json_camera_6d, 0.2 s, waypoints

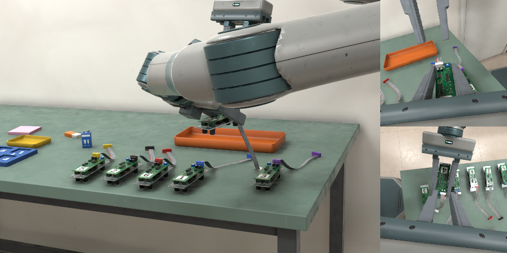R 89 -111 1260, -17 98 -3, -78 -12 61, 30. L 90 -20 1268, 57 30 77, 78 12 -62, 39. Camera 446, -4 -97 -24
{"right": {"position": [0.089, -0.111, 1.260], "rotation": [-0.602, -0.128, -0.788, -0.780, -0.117, 0.614], "gripper": 0.030}, "left": {"position": [0.090, -0.020, 1.268], "rotation": [0.277, -0.947, 0.164, 0.777, 0.120, -0.618], "gripper": 0.039}}

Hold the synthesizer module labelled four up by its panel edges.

{"right": {"position": [0.088, -0.111, 1.260], "rotation": [-0.602, -0.128, -0.789, -0.780, -0.117, 0.614], "gripper": 0.030}, "left": {"position": [0.089, -0.058, 1.259], "rotation": [0.274, -0.948, 0.163, 0.780, 0.119, -0.615], "gripper": 0.029}}
